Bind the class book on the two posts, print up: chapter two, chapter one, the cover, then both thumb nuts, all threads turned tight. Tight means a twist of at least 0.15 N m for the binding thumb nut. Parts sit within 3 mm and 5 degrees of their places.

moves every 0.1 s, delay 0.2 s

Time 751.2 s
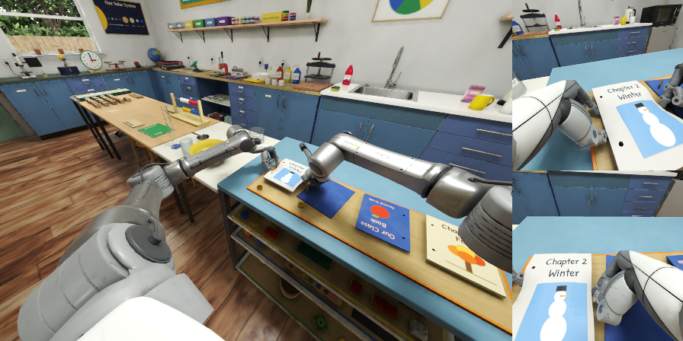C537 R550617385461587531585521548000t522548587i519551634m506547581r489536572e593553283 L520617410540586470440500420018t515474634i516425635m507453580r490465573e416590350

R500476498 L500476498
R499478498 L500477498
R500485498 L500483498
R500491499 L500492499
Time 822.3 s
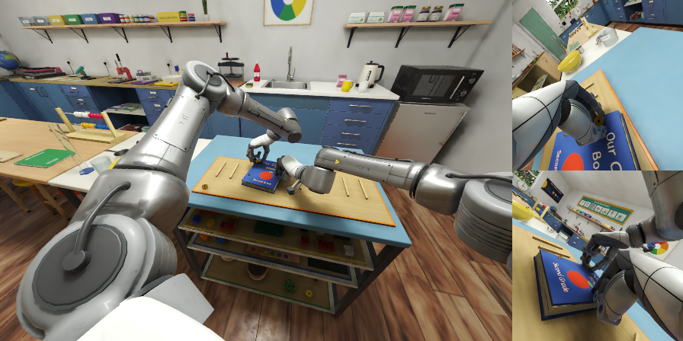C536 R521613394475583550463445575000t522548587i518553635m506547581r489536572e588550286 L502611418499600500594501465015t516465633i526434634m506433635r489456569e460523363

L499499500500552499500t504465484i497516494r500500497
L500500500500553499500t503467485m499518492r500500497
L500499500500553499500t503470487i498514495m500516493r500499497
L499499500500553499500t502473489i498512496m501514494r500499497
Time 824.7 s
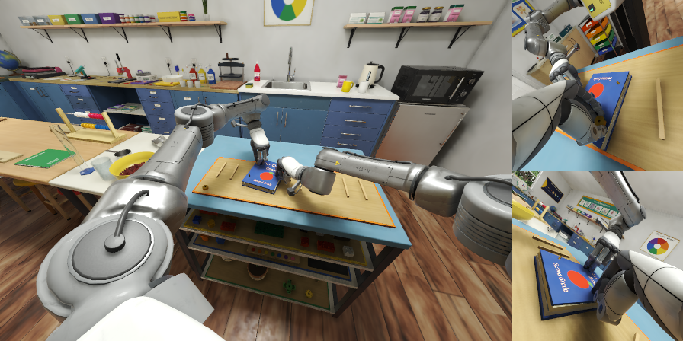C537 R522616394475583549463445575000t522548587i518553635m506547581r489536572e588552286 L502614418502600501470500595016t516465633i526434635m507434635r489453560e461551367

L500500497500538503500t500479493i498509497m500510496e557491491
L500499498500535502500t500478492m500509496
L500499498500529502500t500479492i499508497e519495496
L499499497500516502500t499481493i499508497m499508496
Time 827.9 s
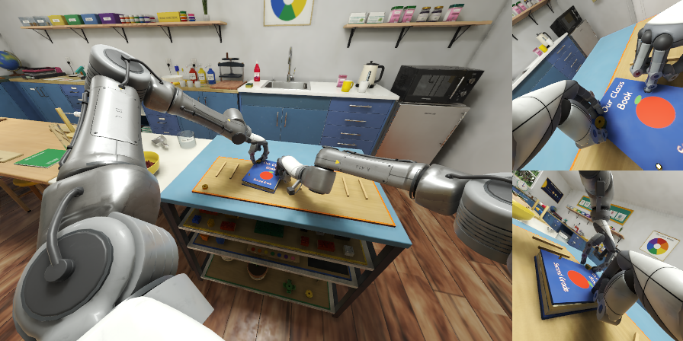C536 R522613395475583550463445575000t522548587i518554635m506547581r489536572e588550286 L502611418499600499424499434030t515472634i526427635m507427635r489456571e422519353

L500499500501459500500
L501499500501451499500
L502499500501448499500e529502513
L501500500501447500500
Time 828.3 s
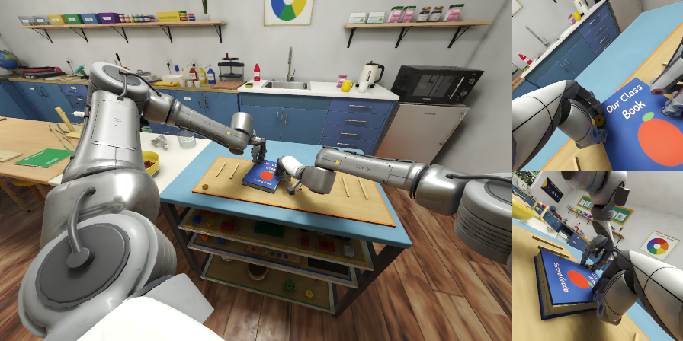C536 R522613394475583550463445575000t522548587i518554635m506547581r489536572e589550286 L502611418500600499471500404030t515472634i526427635m507427635r489456571e421525355

L501500500500448501500e547497515
L501500499499448501500
L501500499499448501500e554499512
L501500499499448502500
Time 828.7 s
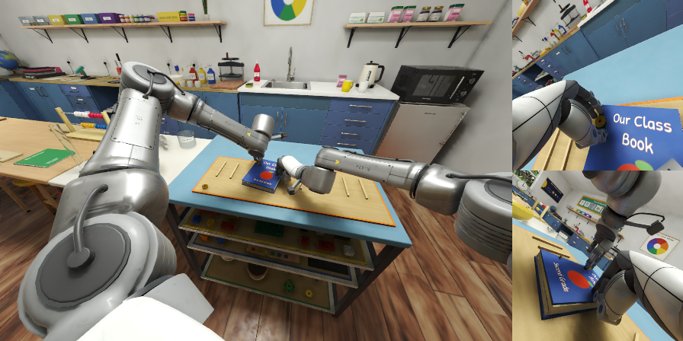C536 R522613395475583550463445575000t522548587i518554635m506547581r489536572e588550286 L502611418501600500545500411030t515472634i526427635m507427635r489456571e437524360

L501499499500448502500
L501500498499448501500e552508506
L501500499499447501500
L501499499499448501500e547514502
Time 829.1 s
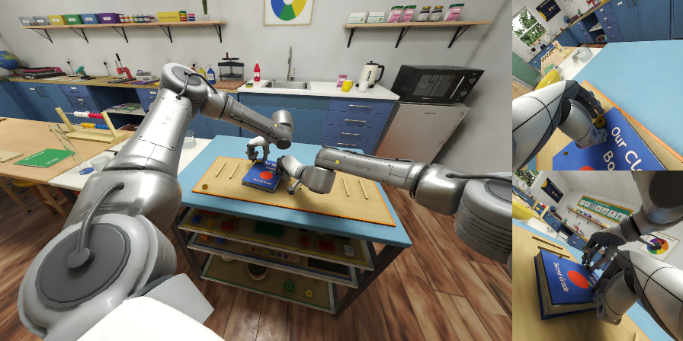C537 R522613394475583550463445575000t522548587i518554635m506547581r489536572e588550286 L501611418501600501594500466030t515472634i526427635m507427635r489456571e457526363

L500500498499447500500e546514500
L501499499500459500500
L503498499500480500500
L501499499499495500500
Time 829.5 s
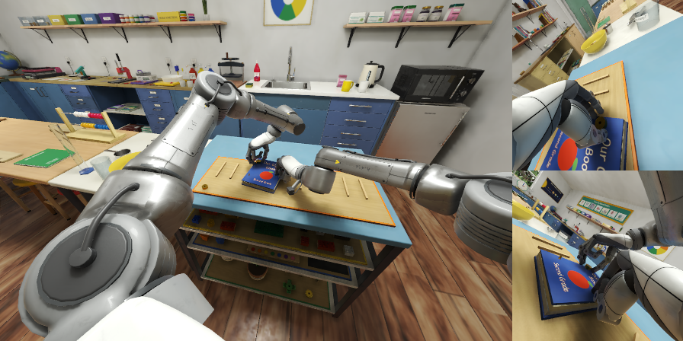C537 R521613394475583550463445575000t522548587i518554635m506547581r489536572e588550286 L501611418500600501593500536030t515472634i526427635m507427635r489456571e472531364

hold
L500499499500500500500
hold
hold
L500501501500501500500t500498500i500501500m500503500
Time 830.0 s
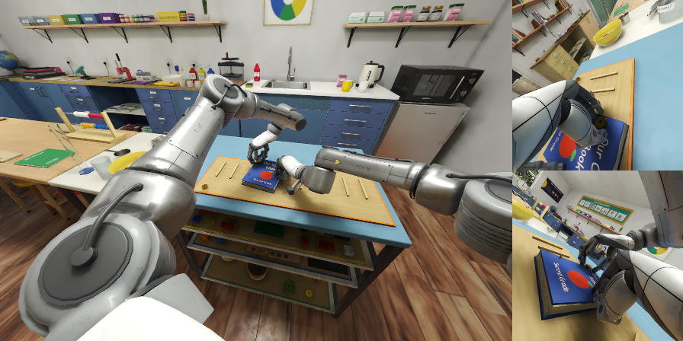C537 R521613394475583550463445575000t522548587i518554635m506547581r489536572e588550286 L502611418500600500592500540030t515472634i526427635m507427635r489456571e474531364

L500502502500502500500t501496500i500505500m500505500
L500501501500504500500i500503501m500505500
L500500500500508500500t500497500i500503500m500505500
L500500500500525500500t500497500i499504500e491488498
L500500500500543500500t500501500i499500500m500501500
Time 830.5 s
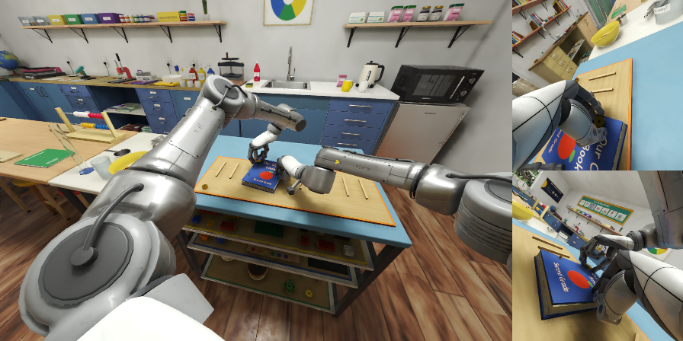C537 R521613394475583550463445575000t522548587i518554635m506547581r489536572e588550286 L502611419500600500593500536022t515469634i526430635m507431635r489456571e473531364

L500500499500551500500t501486496i499506498m499506497r500500499
L500500499500552500500t503471489i498513495m499513494r500500497
L500500499500553499500t504462482i498518493m499518491e461486496
L500500499500553499500t504463483r500500497
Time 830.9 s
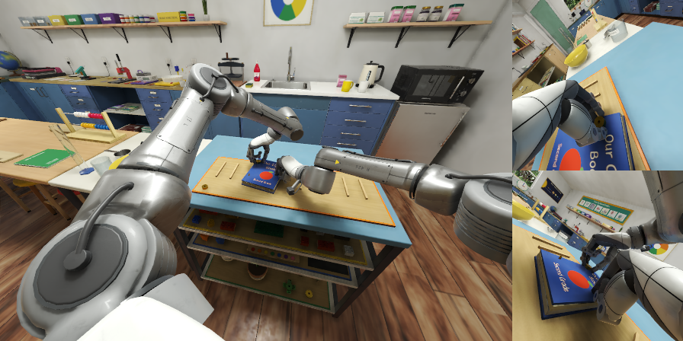C536 R521613395475583550463445575000t522548587i518554635m506547581r489536572e588550286 L502611419500600500597500476017t516467633i525434634m506434635r489456571e461523363

L499499499500553499500t504464483i497517494m500519491r500500497
L499500499500553499500t503468486i497515495m500517492r500500497
L500500500500553499500t502471488i497514495m499516493r500500497
L500500500500553499500t502474490i497512496m498514494r500499497
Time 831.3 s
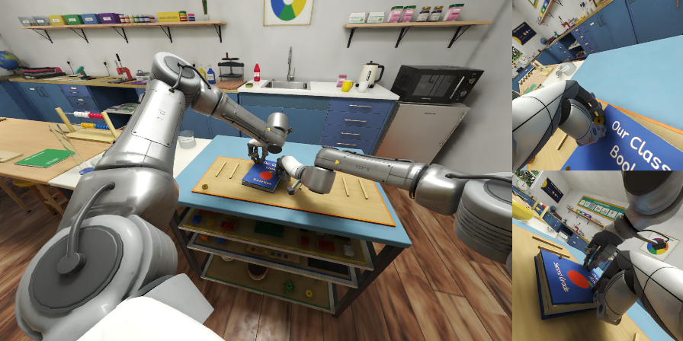C536 R522613395475583550463445575000t522548587i518554635m506547581r489536572e588550286 L502611418499600499552500415015t516465633i526435634m508434635r489456566e441521360

L500500500500553499500t502477491i498510496m499512495r500499497
L499500499500552499500t501479493i498510497m499511495r500499497
L499500499500548498500t501481493i499509497r500499498
L500500500499544499500t501481493e486502494
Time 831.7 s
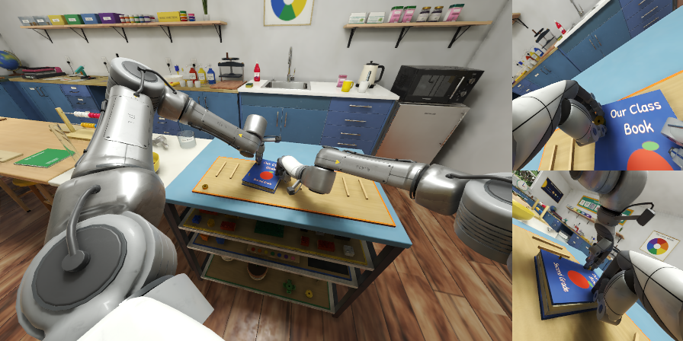C536 R522613395475583550463445575000t522548587i518554635m506547581r489536572e588550286 L502611418498600500477500403015t516465633i526434635m507434635r489455562e423523355

L500500500499539499500t501480493i498510496r500499499
L500500501499533499500t501477492i498512496m500513494
L500500501500528499500t502473489i498513495m500515493e507501504
L500500500500527500500t502473489e501515506
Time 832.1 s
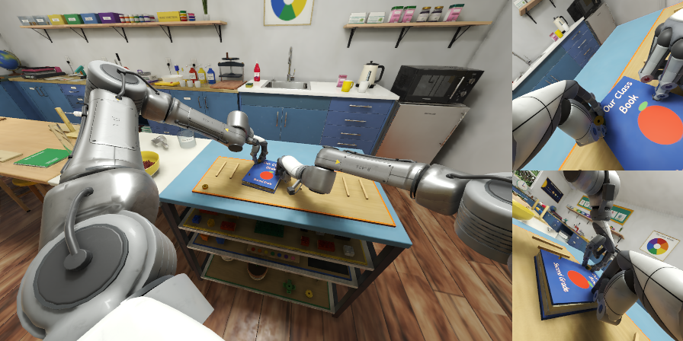C537 R522613394475583550463445575000t522548587i518554635m506547581r489536572e589550286 L502611418499600500425500434015t516465633i525434634m506434635r489454561e420522353

L500500500500531501500t501474490i498512496m500513494e500528509
L500500500499537501500t501474490e504535511
L500500500499542500500t501474490
L500500499499547499500t501477491i498511496m500512495
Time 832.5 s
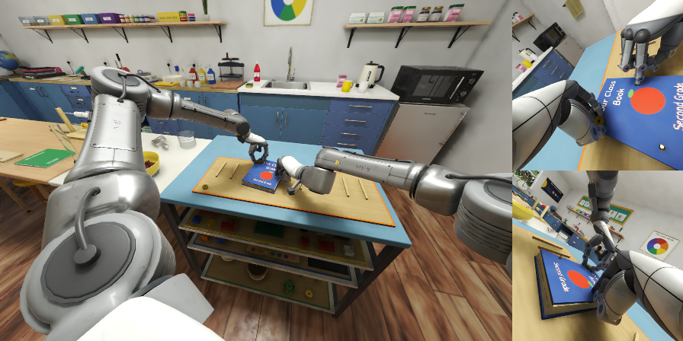C536 R522613395475583550463445575000t522548587i518554635m506547581r489536572e588550286 L502611418499600501404499471015t516465633i526435634m506434635r489454560e420531356

L501499499499551500500t501477491
L501500499499553500500t500478492i498510496m500511495
L501500499499554501500t500477492e565524518
L500499499500554501500t500477492
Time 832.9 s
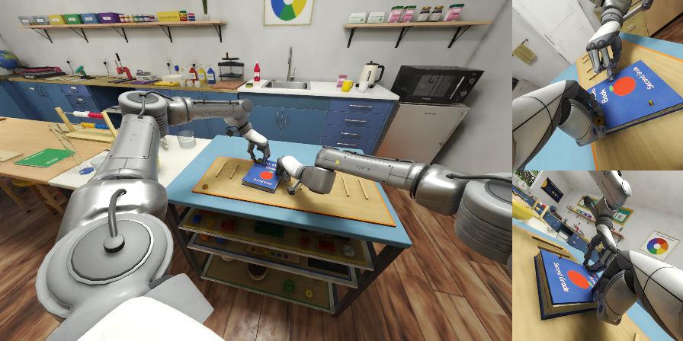C537 R522613394475583550463445575000t522548587i518554635m506547581r489536572e589550286 L502611418500600501408500539015t516466633i526435634m506435635r489454560e434543363

L500500499500553502500t501476491m500511495e578514509
L500500498500553502500t500476491
L501500498500553502500t501475491i498511497m500512495e577508497
L501500497499546503500t501474490i498511496e569499491
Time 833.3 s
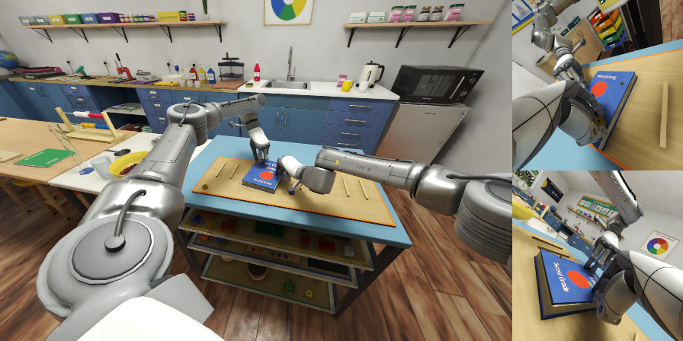C537 R522613394475583550463445575000t522548587i518554635m506547581r489536572e588550286 L502611418502600501462500592015t516466633i526435634m506434635r489454560e461548367

L501499497500537503500t501474490e553493492
L500499498501533502500t500475491m500511495
L499499498501523502500t500476491
L499499498500511502500t500477491e510501497
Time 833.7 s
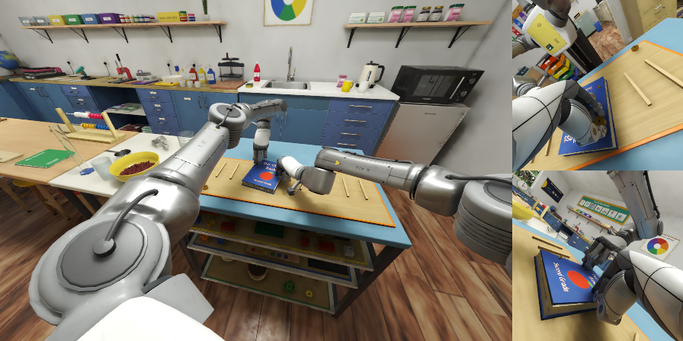C537 R522613394475583550463444575000t522548587i518554635m506547581r489536572e588550286 L502612418501600500523500597015t516466633i526435634m507435635r489454560e479546365

Lt500477492i498510497
Lt500477492m499510496
Lt500479493i498509497m499509496
L500499498500499501500t500491497i499504498m500504498
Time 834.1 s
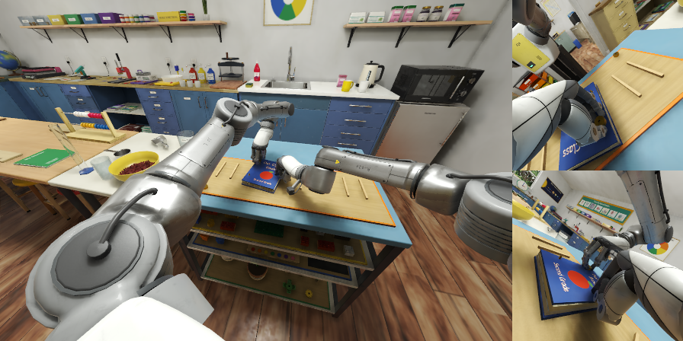C537 R522613394475583550463445575000t522548587i518554635m506547581r489536572e588550286 L502611418501600500538500593015t516466633i526435635m507435635r489454560e480545364

L500498498500498501500t500501500i500500499m501500500
L500498498501497501500i500499500
L499498498501497501500m500499500
L499498498500492500500t500501500i500499500
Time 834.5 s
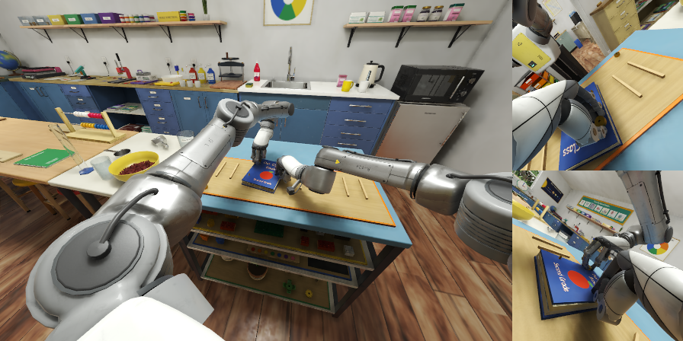C537 R522613394475583550463445575000t522548587i518554635m506547581r489536572e588550286 L502611418500600499536500593018t516468633i526434634m508433635r489454560e481545364

L499498498500484500500t500501500i500498500m500498500
L499499498500471500500t499504500i500496500m500496500
L499500498500458500500i500496500e481498503
L498500498500451500500t500502500m500497500r500501502
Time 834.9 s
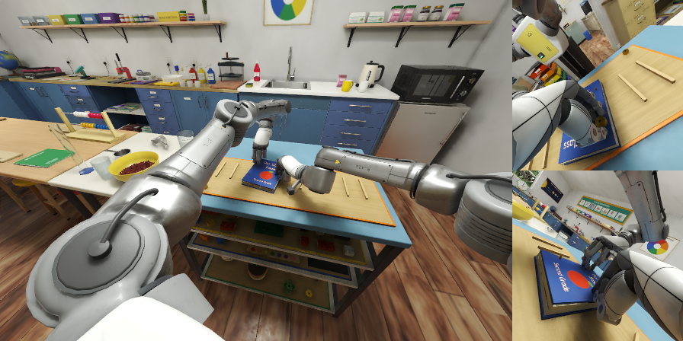C537 R521613394475583550463445575000t522548587i518554635m506547581r489536572e588550286 L502611418500600500512500599023t515470634i526431635m508430635r489454560e479546365

L498500498500448500500m500498499r500501506e434488504
L498499497500447499500i499499501m499498500r500502506e422493501
L499498499500447499500r500501505e425494494
L500498499500448499500r500501503
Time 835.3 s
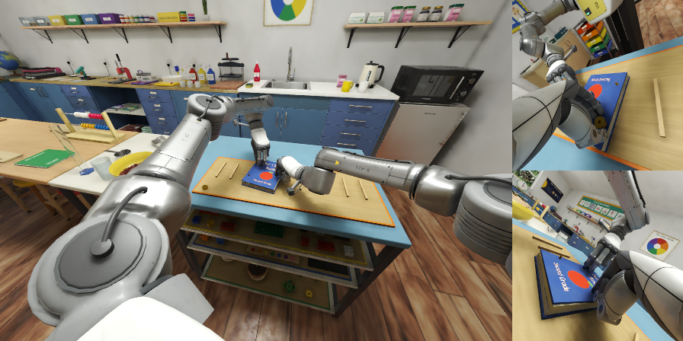C537 R522613394475583550463445575000t522548587i518554635m506547581r489536572e588550286 L502611418499600500442499582028t515472634i526428635m507427635r489455565e454541366

L500498499501448499500
L499499499501447499500r500500502e451474481
L499499499501447499500i500499500r500500502
L500500498501454499500r500500502
